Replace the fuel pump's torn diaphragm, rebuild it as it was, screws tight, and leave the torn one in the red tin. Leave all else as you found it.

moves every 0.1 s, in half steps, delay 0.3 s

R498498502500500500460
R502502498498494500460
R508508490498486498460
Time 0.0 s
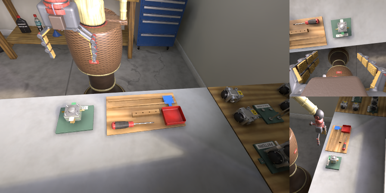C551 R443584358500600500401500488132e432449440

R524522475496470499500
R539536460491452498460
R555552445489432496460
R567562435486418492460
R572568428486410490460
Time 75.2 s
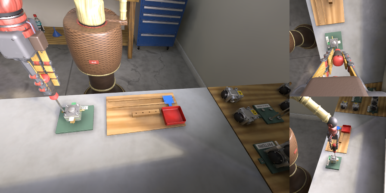C551 R434585323501600497500497400031e430461415

R495496515500622498500
R495496517500622498500
R493496520502622500500
R493498520502622500500
R492498522500622500500
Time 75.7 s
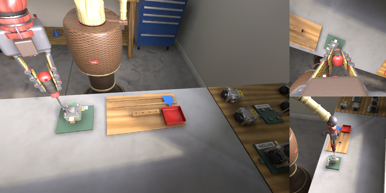C551 R434585325498600498412497452031e430461417

R492496522500622500500
R492496522500622498500
R493496518500622498500
R493496516500622500500
R494496511500620500500
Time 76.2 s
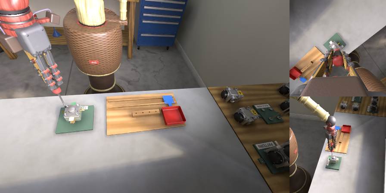C551 R433585329497600501416497554031e430460418

R496500509500620500500
R497502507500622500500
R497502505500622500500
R499502504500622498500
R499502504498614498500
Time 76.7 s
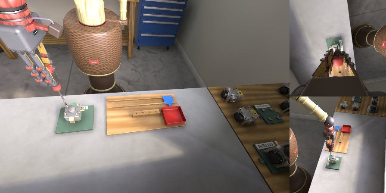C551 R431585333499600503507497600031e429459420

R497500505498574500500
R499498504500530500500
hold
hold
R499504504500500500500
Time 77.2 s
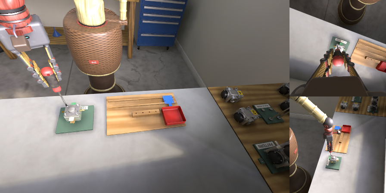C551 R431586333502600502584497554031e428459420

R499508504500492500500
R499508504500450500500
R498504500500404500500
R500504500500378502500
R500504500500374500500
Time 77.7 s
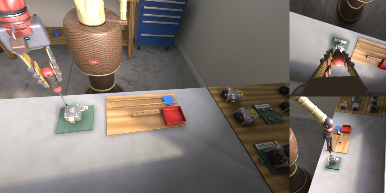C551 R431587333502600502586497551031e428459420

R500504500500372500500
R502504502500372500500
R502504502500372500500
R502502502500372500500
R501502504500370500500
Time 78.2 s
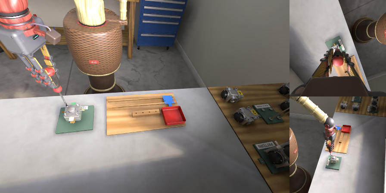C551 R431587333499600503507497600031e429460419

R501502504500370500500
R501502504500372500500
R501502504502372500500
R501502506502372500500
R499502506502372500500
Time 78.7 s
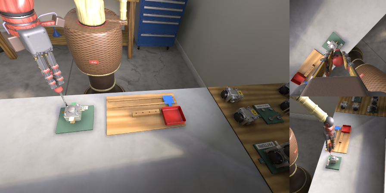C551 R432587333497600500413497549031e430459420

R499502506502372500500
R499502506502372500500
R499502506502372502500
R497502507500372502500
R497502507500372502500
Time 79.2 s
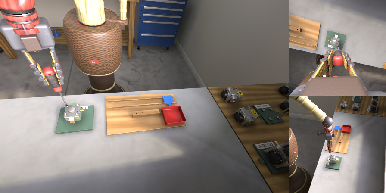C551 R432587333498600497412497453031e430458422

R497502505500372502500
R496502503500372502500
R494502503500380502500
R497496505500422502500
R501490504500476502500
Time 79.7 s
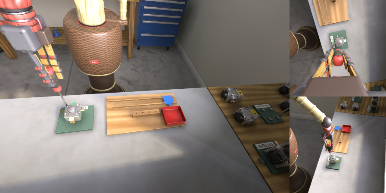C551 R432587334501600496504496400031e429458422

R501488504500544500500
R500490502500594500500
R500494502500620500500
R502496500500626500500
R502496498500626498500
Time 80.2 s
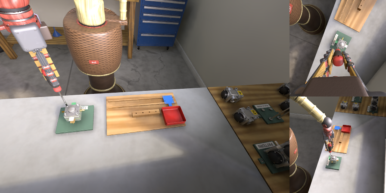C551 R432587334502600498556497417031e429458422

R500496498500626498500
R498496498500626498500
R498496498500628500500
R498498500500628500500
R498498500500626500500
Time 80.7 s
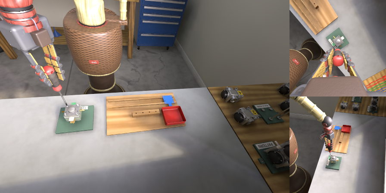C551 R433586333500600497453497412031e429458422

R496496501500626498500
R494496499500628498500
R494496501500628498500
R494498503500626500500
R496496503500626500500
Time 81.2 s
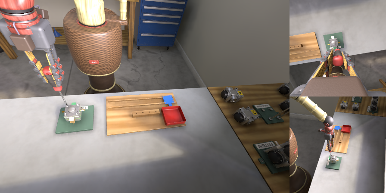C551 R432586333497600499400497504031e430459421

R497496505500626498500
R497496505500628498500
R497496505500628500500
R497496505500626500500
R499496504500626500500
